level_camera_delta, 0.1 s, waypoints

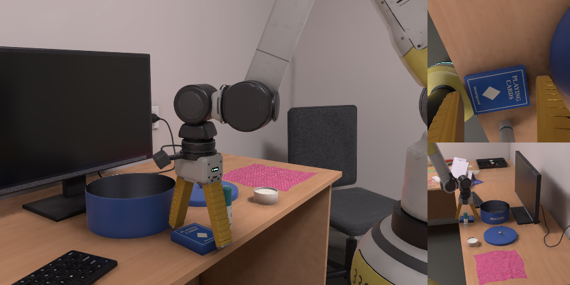R -29 319 703, 0 100 0, -71 0 70, 108. Camera 332, 0 18 98, 100 0 0

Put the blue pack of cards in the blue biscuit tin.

R500503499500501500500
